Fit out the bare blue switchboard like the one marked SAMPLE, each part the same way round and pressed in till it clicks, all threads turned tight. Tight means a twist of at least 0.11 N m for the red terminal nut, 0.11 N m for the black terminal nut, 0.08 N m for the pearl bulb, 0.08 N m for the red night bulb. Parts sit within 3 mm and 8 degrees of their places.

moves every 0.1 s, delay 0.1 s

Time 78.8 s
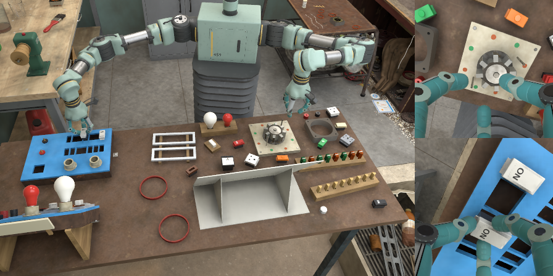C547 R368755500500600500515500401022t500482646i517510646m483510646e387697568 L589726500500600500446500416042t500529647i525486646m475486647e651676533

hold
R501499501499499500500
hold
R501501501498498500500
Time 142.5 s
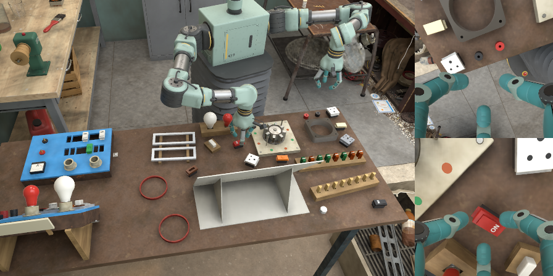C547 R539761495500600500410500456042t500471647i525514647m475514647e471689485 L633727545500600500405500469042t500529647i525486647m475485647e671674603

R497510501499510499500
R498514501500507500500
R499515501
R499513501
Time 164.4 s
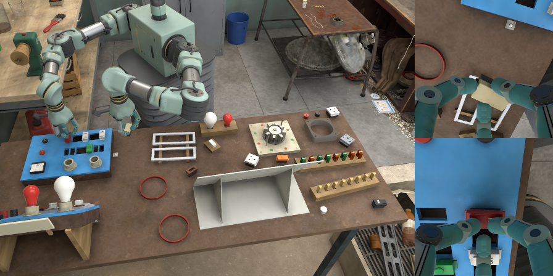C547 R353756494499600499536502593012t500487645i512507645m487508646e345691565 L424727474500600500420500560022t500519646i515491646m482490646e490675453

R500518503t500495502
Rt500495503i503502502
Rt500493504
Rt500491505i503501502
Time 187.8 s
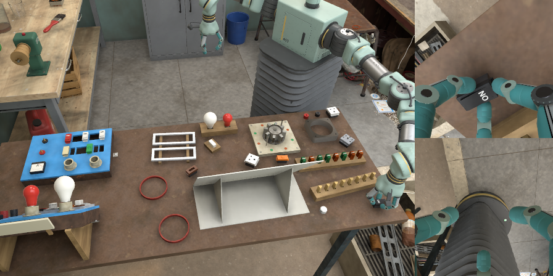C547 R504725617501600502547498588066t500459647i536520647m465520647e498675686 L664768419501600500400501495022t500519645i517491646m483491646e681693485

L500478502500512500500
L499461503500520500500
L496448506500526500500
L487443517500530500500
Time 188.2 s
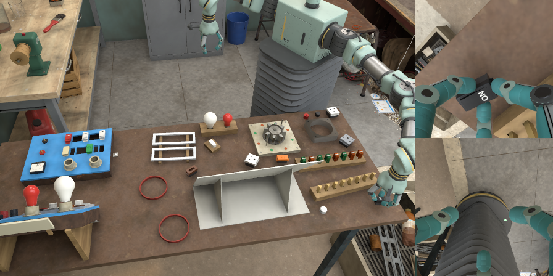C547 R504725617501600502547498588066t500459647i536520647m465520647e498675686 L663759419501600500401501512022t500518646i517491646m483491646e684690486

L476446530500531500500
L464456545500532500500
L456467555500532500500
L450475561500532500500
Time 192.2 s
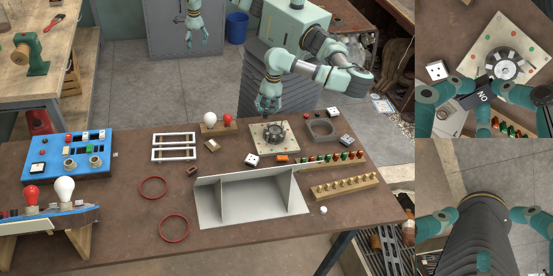C547 R479725625500600502556498583066t500459647i536520647m465520647e477675695 L555727502500600500525500597022t500518645i517490646m483489646e614672475

B552477486
B550478486
B545480488
B538483490
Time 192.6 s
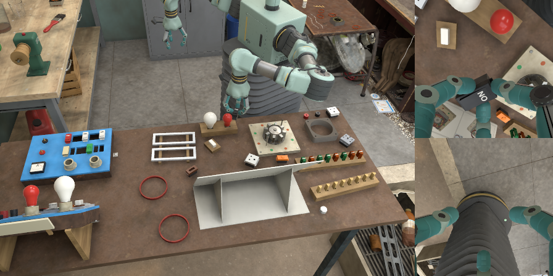C547 R454726628501600501560498580066t500459647i536520647m465520647e458675697 L526727502500600499529500596022t500518645i517490646m483489646e587672471

B529487492
B518493495
B508497498
Li485505493 B506498499
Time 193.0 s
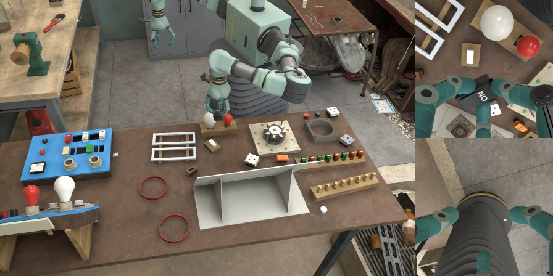C547 R443726629501600502561498579066t500459647i536520647m465520647e450675698 L512727501500600500531500595022t500518645i517490646m483489646e576672470

B511497499
B519494497
B527491496
B535489495
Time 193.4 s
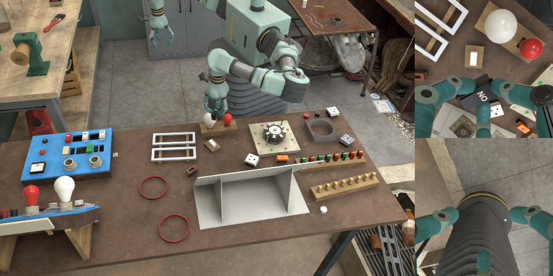C547 R439725628500600502562499579066t500459647i536520647m465520647e442675696 L507727500500600500532500595022t500518645i517490646m483489646e566672468

B541487494
B545485493
B549484493
B553483493
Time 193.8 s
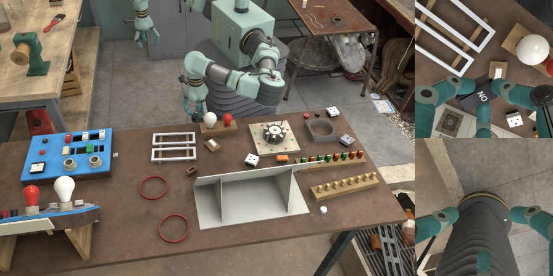C547 R420726627501600502563498578066t500459647i536520647m465520647e425675695 L485727498500600500533500594022t500518645i517490646m483489646e544672465

B555482492
B556481492
B556482492
B555482492
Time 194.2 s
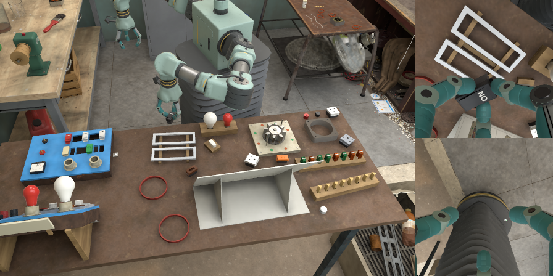C547 R396726626501600502565498576066t500459647i536520647m465520647e402675694 L458727495500600500536500593022t500518645i517490646m483489646e516672461

B552483492
B549484493
B544486493
B539487494
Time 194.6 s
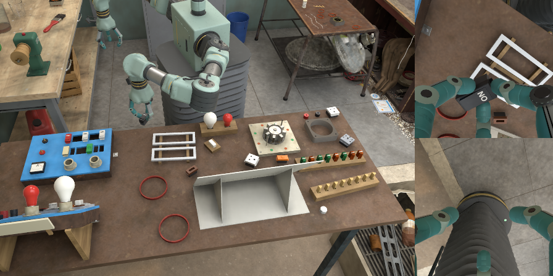C547 R374726626501600501566498575066t500459647i536520647m465520647e383675694 L433727494500600500538500593022t500518645i517490646m483489646e492672458

B533489495
B526492497
B518494497
B510497498
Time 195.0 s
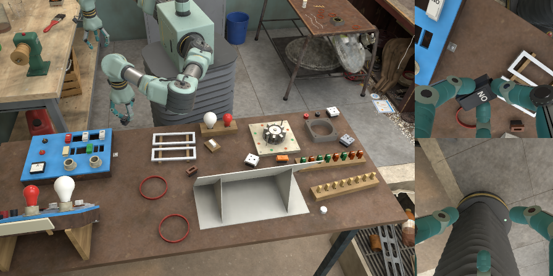C547 R360726626501600501567498574066t500459647i536520647m465520647e372675694 L418727493500600500539500592022t500518645i517490646m483489646e478672457

hold
hold
hold
hold
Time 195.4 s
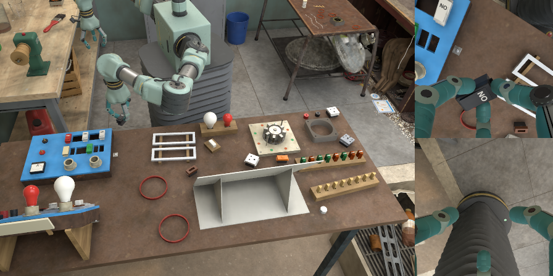C547 R360725626501600501568498574066t500459647i536520647m465520647e371675694 L417727493500600500539500592022t500518645i517490646m483489646e477672456

hold
hold
hold
hold
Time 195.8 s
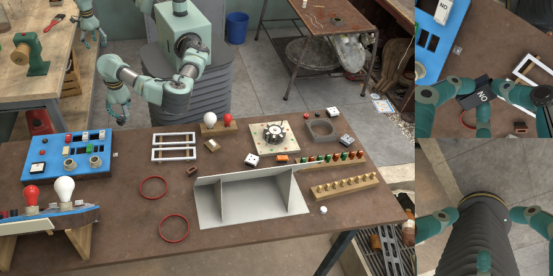C547 R359726626501600501568498574066t500459647i536520647m465520647e371675694 L417727493500600500539500592022t500518645i517490646m483489646e477672456

L488503497500497500500t500494498i484505493
L471508493500493500500
L451514489500488500500
L437517486500485499500
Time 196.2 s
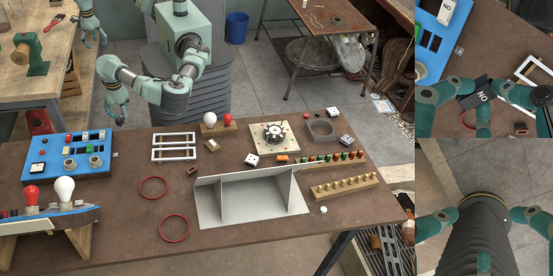C547 R359725626501600501568498574066t500459647i536520647m465520647e371675694 L412728492500600500535500594022t500518646i517489646m483489646e471673457

L430519484500482499500
L427521483499482500500
L426521482499481500500
L426522482499481500500
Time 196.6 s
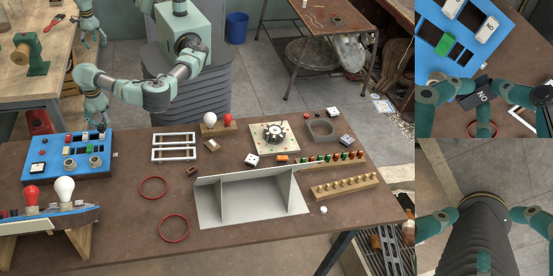C547 R359726626501600502568498574066t500459647i536520647m465520647e371675694 L391734487502600500518499598022t500518646i517489646m483489646e453675463

L428522483499481500500
R501499500 L432523484499481501500
L443526487498482501500
L458529490498484501500
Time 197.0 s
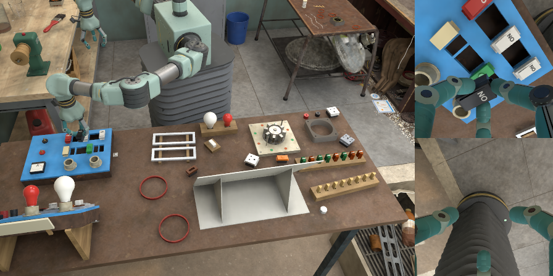C547 R359726626501600501568498574066t500459647i536520647m465520647e371675694 L368742482503600500497500600022t500518646i517489646m483489646e435680473

L475527494499489501500
L488522496499493501500
L496513498
hold
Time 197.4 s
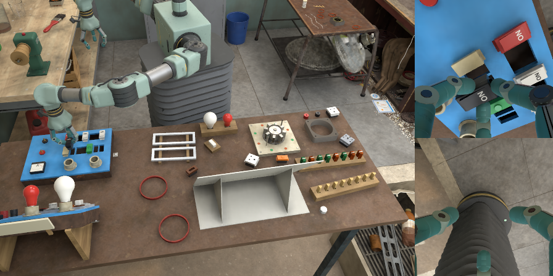C547 R359726626501600501568498574066t500459647i536520647m465520647e371675694 L359750480503600500485501599022t500518646i517489646m483489646e429685478

hold
hold
hold
L502500500501501501500
L503501500501501502500
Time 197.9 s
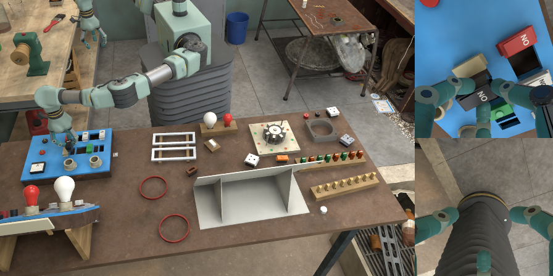C547 R359726626501600501568498574066t500459647i536520647m465520647e371675694 L359751480502600499485501599022t500518646i517489646m483489646e428685478

L503504500501501502500
L503507500
L502510500
L502512500
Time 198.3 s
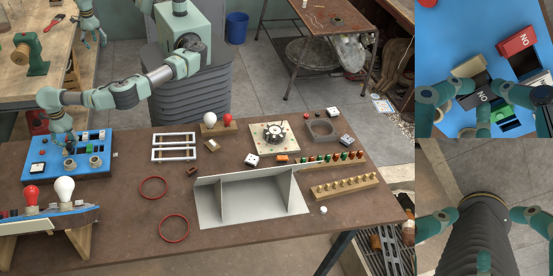C547 R359726626501600501568498574066t500459647i536520647m465520647e371675694 L359753480500600500486500599022t500518646i517489646m483489646e430687476

L501511500
L501509500
L501506500
L502505500
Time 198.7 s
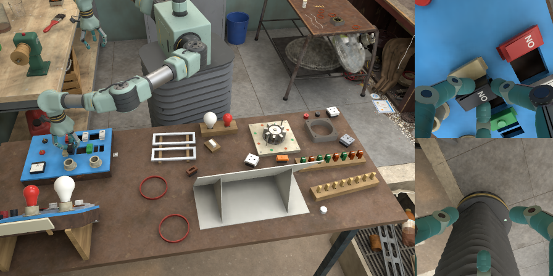C547 R359726626501600501568498574066t500459647i536520647m465520647e371675694 L359756480500600500486500599022t500518646i517489646m483489646e429689477

hold
hold
hold
Lt500496498i488504495m511503496
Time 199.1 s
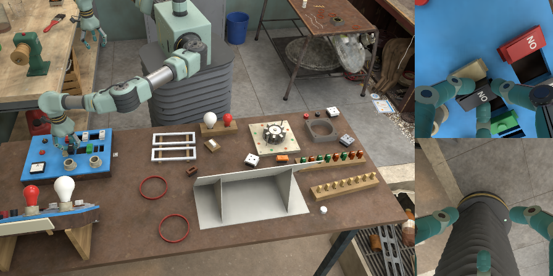C547 R359726626501600501568498574066t500459647i536520647m465520647e371675694 L359757480500600500486500599022t500518646i517489646m483489646e430689477

Lt500499500i496501499m504501499
Lt500501500i501500500m499500500
Lt500502500i502499500m498499500
Lt500503500i503498500m497498500
Lt500504500i503498500m497498500
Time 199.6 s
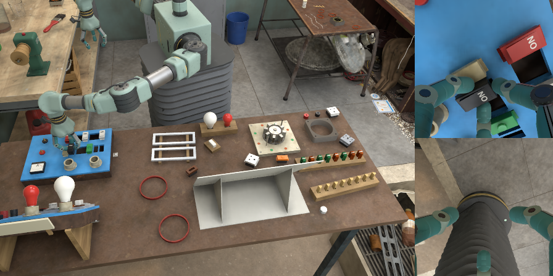C547 R359726626501600501568498574066t500459647i536520647m465520647e371675694 L359758480500600500486500599027t500520646i519489646m481489646e429689477

Lm498498500
Li503497501m500499500
Li503497501
L501495500i503497501
L501491500i503497501
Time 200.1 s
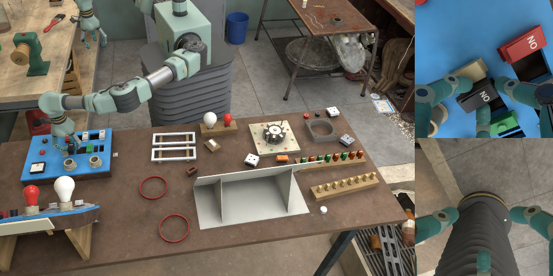C547 R359726626501600501568498574066t500459647i536520647m465520647e371675694 L359758480500600500486500599032t500523646i521487646m479487646e430689476

L501486499t500501500i502498500
L502483497500500501500t500502500i500501500m499500500
L503485494
L503489491t500502500m498500500
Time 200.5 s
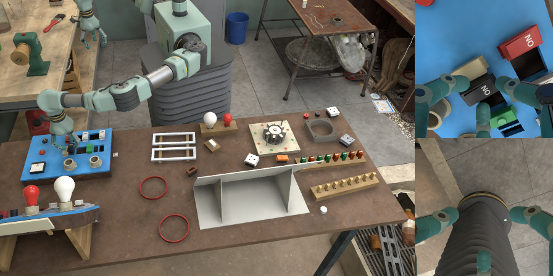C547 R359726626501600501568498574066t500459647i536520647m465520647e371675694 L359754479500600500486500599034t500525646i522486646m479487646e430687476

Li500501500
L502497495
hold
hold
